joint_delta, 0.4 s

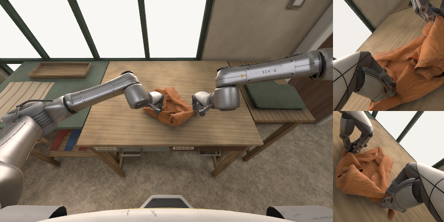R joints 80 59 -97 116 -142 47 -103, 554 -146 892, 3 1 -100, 92 38 3, 0, tips 17 42 136, 19 58 136, 8 56 137, -11 51 132. L joints 48 40 -56 102 -142 62 -139, 589 44 855, 3 -2 -100, -88 47 -3, 0, tips 17 -43 135, 26 -55 136, 6 -54 136, -12 -51 131. Torso joints 763. Base. Head 0 53. Camera 131 0 1454, 60 0 -80, 0 -100 0

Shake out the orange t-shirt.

R519511535534498563544500t505535483i502481492m498487493r500500500 L515544541591490584585500t504467484i495520491m500510495r500500500 B500500500
